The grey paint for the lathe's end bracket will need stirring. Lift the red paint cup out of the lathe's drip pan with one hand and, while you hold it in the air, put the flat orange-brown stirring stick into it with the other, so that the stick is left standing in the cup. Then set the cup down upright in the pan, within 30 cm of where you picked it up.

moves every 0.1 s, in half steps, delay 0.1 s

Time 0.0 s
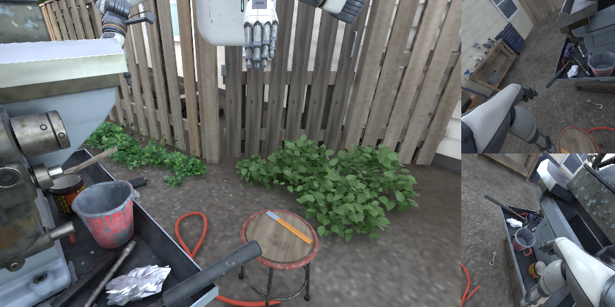C529 R422543427499600499491499400096t515488623i521606624m504606625r487607622l472604602e391491512 L515526413500600501509499600096t515512623i521394624m504394625r487393622l472396602e583494448

hold
Lm500502500
Li498500500m500519499r500511501l500502501
Li496500500m500544485r500542494l502524507
Li495500500m501555462r502564467l506554496
Lm502542456r503551448l507561468
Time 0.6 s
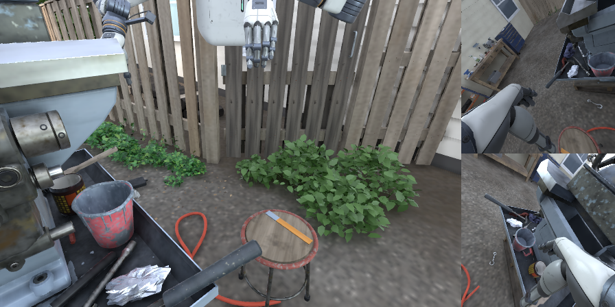C529 R422543427499600499491499400096t515488623i521606624m504606625r487607622l472604602e391491512 L515526413500600501509499600081t515512623i517394624m504438610r488437614l474423609e583494448

Li498500500m502518469r502524456l504538454
Lm501504487r501504479l502512463
Lm501501494l500500483
Rt500501500i500499500m500499500r500499500l500499500 Lt500499500i500501500m500500495r500499495l501500494
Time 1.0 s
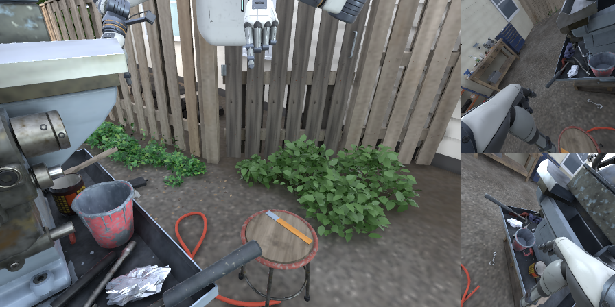C529 R422543427499600499491499400096t515488623i521606624m504606625r487607622l472604602e391491512 L515526413500600501509499600072t515512623i516395624m506456578r490461571l479462562e583494448

R502498498t500512501i500488501m500488500r500488500l500491505 L504504501500494500500t500488501i500511501
R507494497498500500500t500511501i500487501l500492504 L512512502500484500500t500486501i500512501
R511490496t500514501i500487501m500488500r500489500 L522522504500474500500t500486499i500515495
R513488494498500500500t500513500i500488500m500488500r500488500l501490503 L530532503500464500500t500489493i500514488
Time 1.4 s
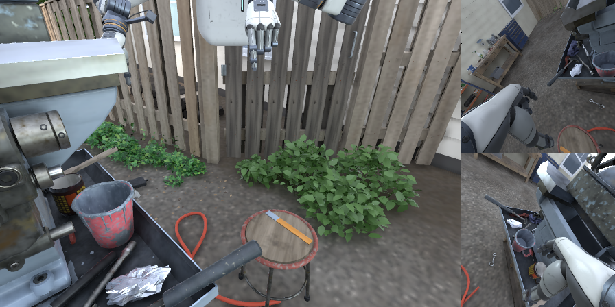C529 R423542427499600498491498400079t515500624i521592626m504594625r488595622l472594607e392492512 L517528413500600501499499600051t515498624i516409624m506456574r490460566l479461559e583496449

R516486493496500501500t500513500i500489500m500488500r500488500l500488502 L534536504500458500500t500487485i500514483
R516484493t500501500i500502500m500497500r500494500l500496501 L536538504500454500500t501490485i500505491
R518482491496498499500t500510500i500497500m500498500r500494500l500496499 L535538506500454500500t500496491i500503494
R522480490496498499500t500503500i500496500m500496500 L535538506500454500500t499498498i500501500
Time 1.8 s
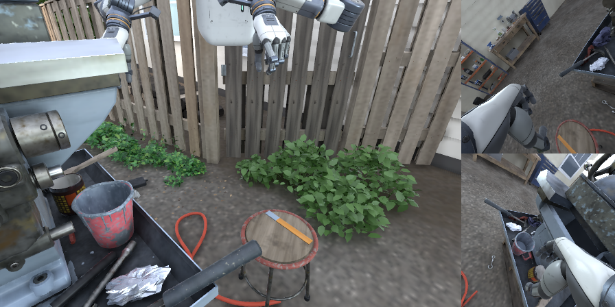C529 R427539425499600496492496400062t515510625i521586626m504586625r488584622l473585610e393495510 L525536414499600501466499594031t516485609i516421610m506456574r490460566l479461559e583501451

R524478488494500501500t501512499i500492499m500495499r500497500 L536538504500454500500t499498498i500502498
R524476488494500501500t502523495i500486498m500491498 L538538505500454498500t500498498e496518509
R526476488494498499500t500505500i500497500m500498500 L536536504500456498500t501499498e500502502
R526474488494498499500t499491501i500503501 L536538504500454500500e503486492
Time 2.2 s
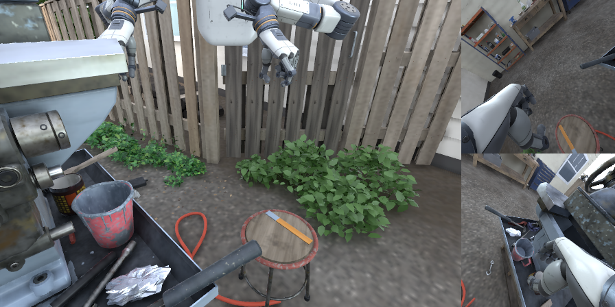C529 R432533422499600491492491401032t516529622i521573625m504578624r488581622l473583609e395499506 L533545415500600500436499577029t516483607i516423608m506456574r490460566l479461559e582504453

R526476488494500501500i500507501 L536536504500454500500e506480489
R527474486494500501500 L536536504500454500500e504484491
R527474486494498499500m500501500 L534536504500456500500e501492494
R527474486494498499500 L536538504500454500500e500498498
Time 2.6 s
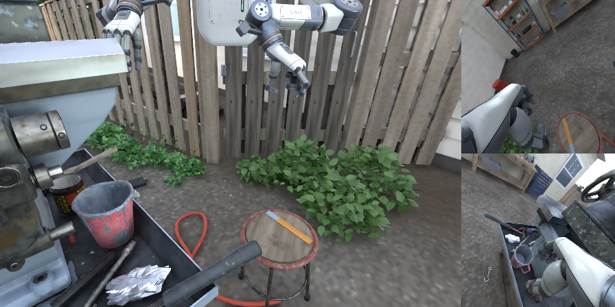C529 R439527419499599486493486401052t515513624i521580626m504580625r488581622l473583609e397503500 L542554416500600500412500548029t516483607i516423608m506456574r490460566l479461559e583501451

R526476488494500501500 L535538506500454500500e499504504
R526476488494500501500 L535538506500454500500e499510506
R527476486494498501500 L536538504500456500500e499514508
R527476486494498499500 L534536504502456500500
